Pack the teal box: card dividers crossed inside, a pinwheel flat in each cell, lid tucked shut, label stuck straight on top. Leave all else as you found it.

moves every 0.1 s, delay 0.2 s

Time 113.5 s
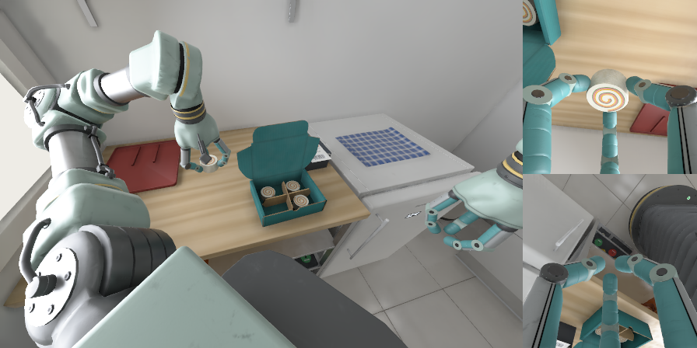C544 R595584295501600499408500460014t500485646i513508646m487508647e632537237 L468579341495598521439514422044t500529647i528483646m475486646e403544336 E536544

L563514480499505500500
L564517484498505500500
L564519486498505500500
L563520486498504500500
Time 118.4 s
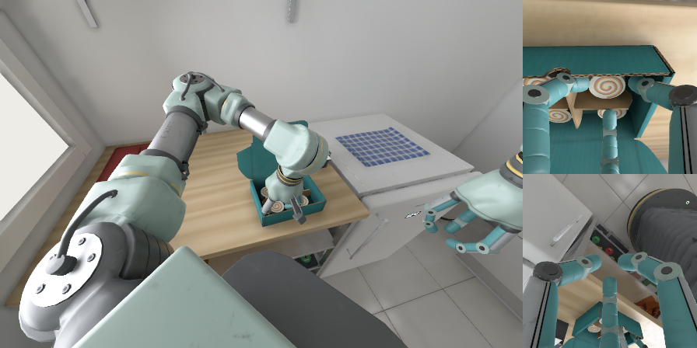C544 R594584295499600500414499450024t500480646i517510647m483510647e632538236 L513609330488597521432507427050t500532647i530482646m472484647e464542357 E536544

R500498498506470505500 L502467490t500488500i491506501m510506500
R500498498507469504500 L502459488i489507500m510506500
R500499498507469504500 L503454488500501500500t500494500i488507499m504503500e502464490
R500499498508469504500 L506452489498505500500t500497500i494504499m503502500e501468490
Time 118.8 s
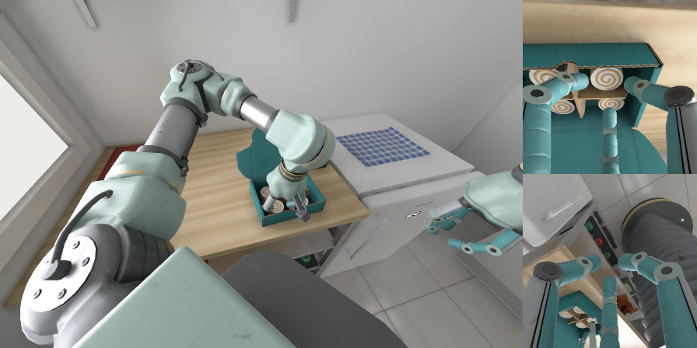C544 R594584295492600505435498424024t500480646i517510647m483510647e633539232 L514602328487597522432507427040t500525647i529483648m477487647e465536356 E536544

R500500499508470504500 L512459491495514500500i494503500e502483494
R500499499509470503500 L518469494492524500500t500497499i497502499m504502499
R500499499509470503500 L524480495490534499500t500500499i497502500m501501500
R500499499510470502500 L527487496488540498500
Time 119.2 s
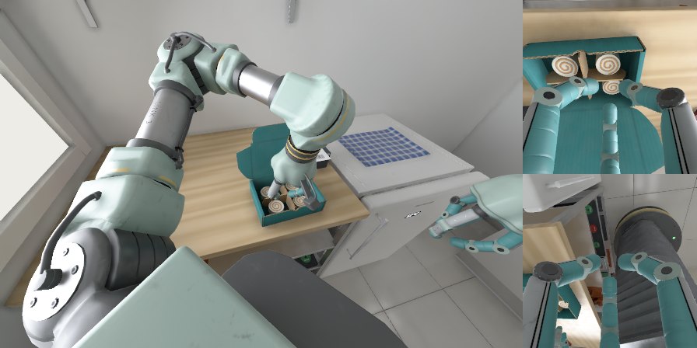C544 R594584295485598509466504406024t500480646i517510647m483510647e635541229 L517587325489597520425505433026t500520647i520489647m482489647e465525353 E536544

R500499499510470502500 L530490496488543497500t500501500e514532509
R499499499511470502500 L530491495489544496500e517535508
R499499499511471501500 L530491495491544495500e519535507
R500499499511473501500 L529491496492542494500e519534505
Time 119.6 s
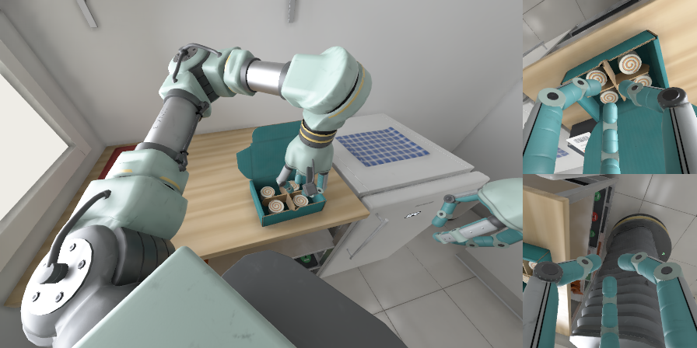C544 R594585294478597514499514401024t500480646i517510647m483510647e636543225 L526583323497600509404500472024t500520646i518490647m483490647e468530354 E536544

R500499499509478501500 L524492497493535494500
R500499499507484501500 L518494497495527495500
R499499499504491500500 L509496498497516497500
hold
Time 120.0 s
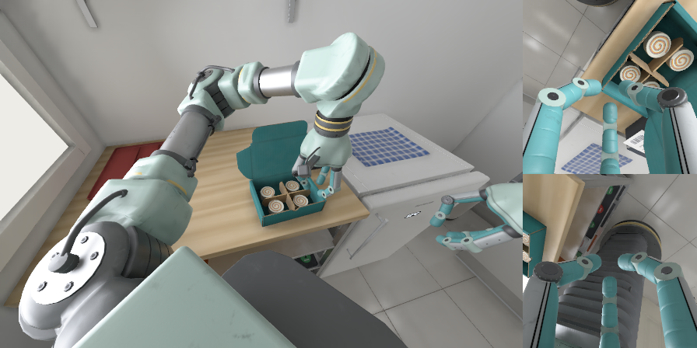C544 R594585294472594518528526407024t500480646i517510647m483510647e637545221 L536580322506600499402506517023t500520646i517490647m483490647e474541356 E536544

R498498499 L500499499
hold
hold
hold
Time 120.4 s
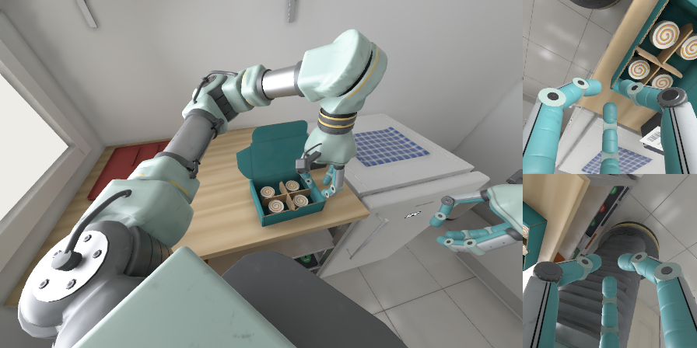C544 R594584294471594518533528410024t500480646i517510647m483510647e638545220 L538579321507600496404508527023t500520646i517490647m483490647e476543356 E536544

hold
hold
R498499500
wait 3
R499498500 L499498499
R499494499e500496502 L499494499e501498500
R499486499e500488502 L499486499e501490500
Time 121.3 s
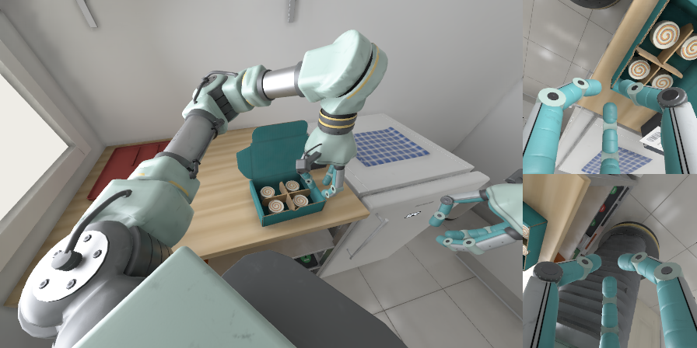C544 R594584295471594518533528410024t500480646i517510647m483510647e637545221 L538580321507600496404508527023t500520646i517490647m483490647e476544356 E536544

R499476499e500479502 L499476500e501481500
R499468499e499472502 L499469499e500473500
R499468499e499472503 L499468499e500472500
R498470500e499473503 L499470499e500474500
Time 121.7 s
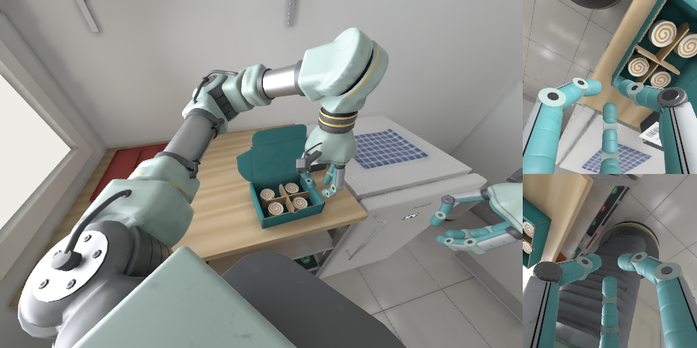C544 R594584295471594518533528410024t500480646i517510647m483510647e637546221 L538579321507600496404508527023t500520646i517490647m483490647e476544356 E536544

R498474500e500477503 L499474500e501477500
R499476500e500477502 L499476500e501479501
R499481499e501479501 L499481500e501483501
R499488499 L499488499
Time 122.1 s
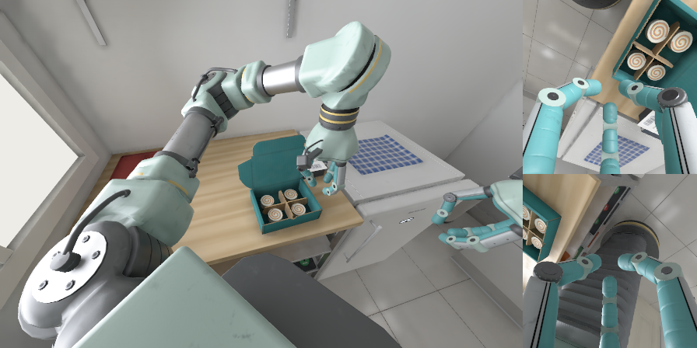C544 R594582295471594518533528410024t500480646i517510647m483510647e637545221 L538578321507600496404508527023t500520646i517490647m483490647e476543356 E536544

hold
hold
hold
hold
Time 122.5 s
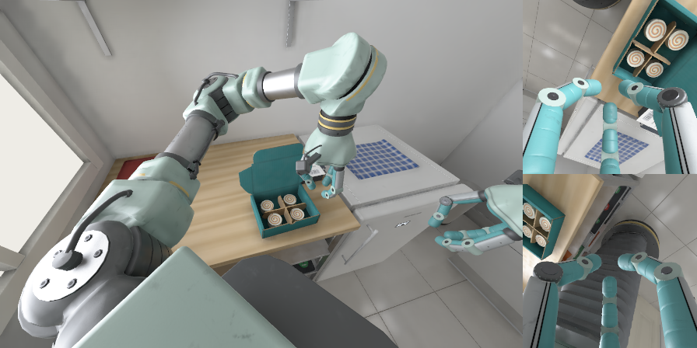C544 R594585295471594518533528410024t500480646i517510647m483510647e638546221 L538580321507600496404508527023t500520646i517490647m483490647e476544356 E536544

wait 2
B500499506
B500497515
B500495526
B501493536
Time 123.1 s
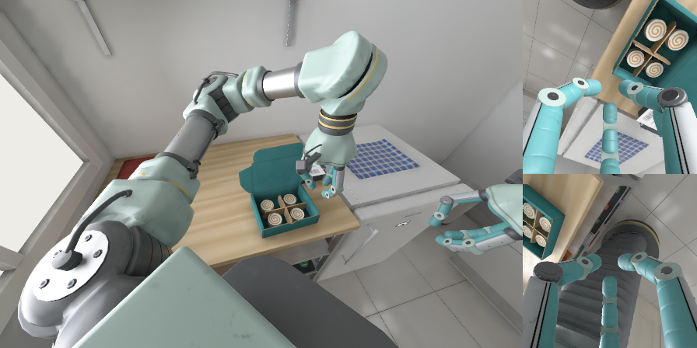C544 R594585295471594518533528410024t500480646i517510647m483510647e637545221 L538580321507600496404508527023t500520646i517490647m483490647e476544356 E536544

B501491546
B501489554
B501488562
B501487569
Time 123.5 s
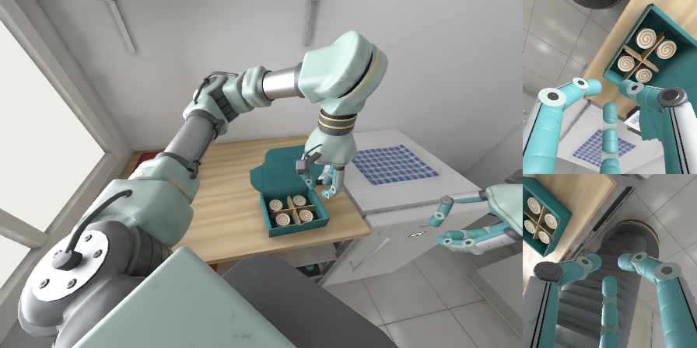C544 R594585295471594518533528410024t500480646i517510647m483510647e638545221 L538580321507600496404508527023t500520646i517490647m483490647e476544356 E536544

B501486575
B501485579
B502484582
B502484584
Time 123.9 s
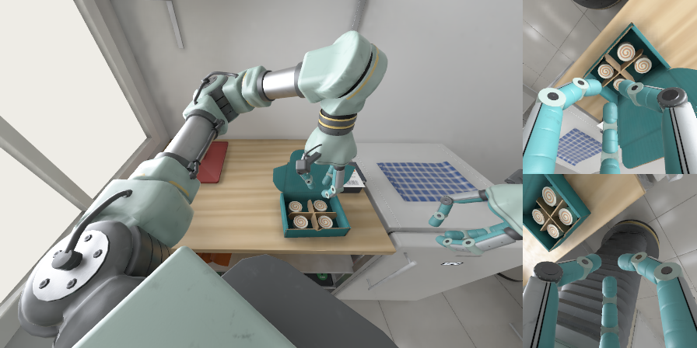C544 R594585295471594518533528410024t500480646i517510647m483510647e637545221 L538580321507600496404508527023t500520646i517490647m483490647e476544356 E536544

B502484585
B501484584
B501484582
L498498499 B501485579
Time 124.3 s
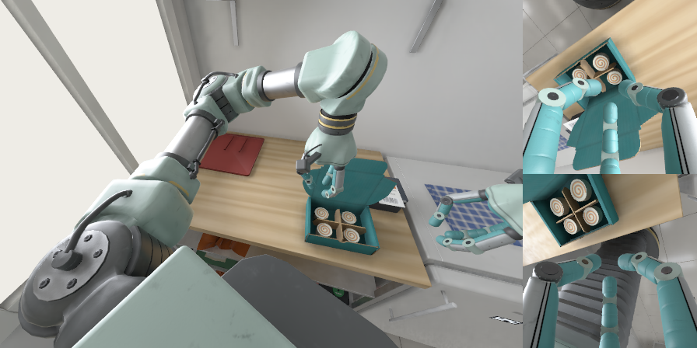C544 R594585295471594518533528410024t500480646i517510647m483510647e637545221 L538580321507600496404508527023t500520646i517490647m483490647e476544356 E536544

B502486574
B501487567
B501489560
B501490552
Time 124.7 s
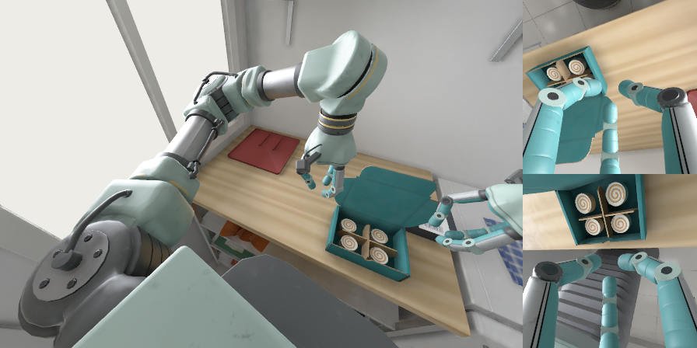C544 R594584295471594518533528410024t500480646i517510647m483510647e638545221 L538580321507600496404508527023t500520646i517490647m483490647e476544356 E536544

B501492543
B500493533
B500496523
B500498513
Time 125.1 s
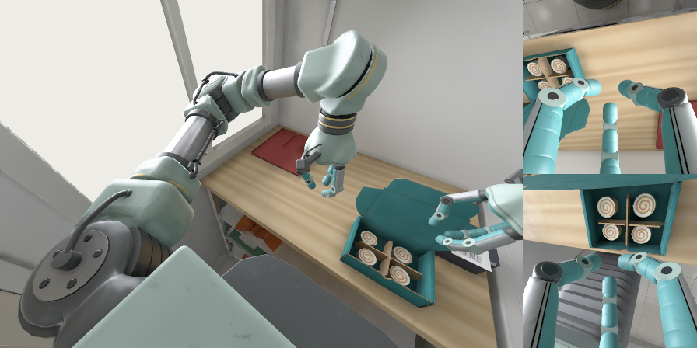C544 R594585295471594518533528410024t500480646i517510647m483510647e637545221 L538580321507600496404508527023t500520646i517490647m483490647e476544356 E536544

hold
hold
hold
hold
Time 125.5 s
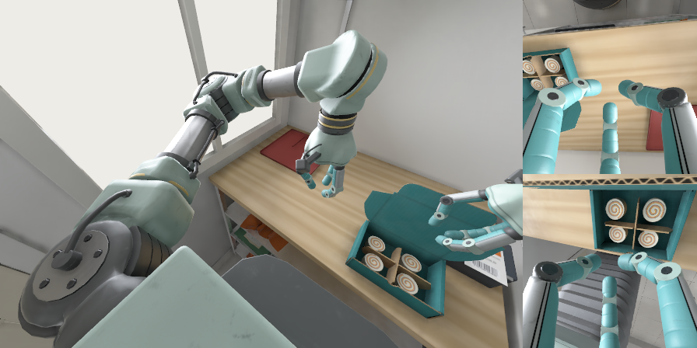C544 R594585295471594518533528410024t500480646i517510647m483510647e637545221 L538580321507600496404508527023t500520646i517490647m483490647e476544356 E536544

R507498496 L508500502499505499500
R518497493 L518501505498512497500
R535496487 L536503510497523494500e523525498
R548495482 L550505515497532491500e532531495
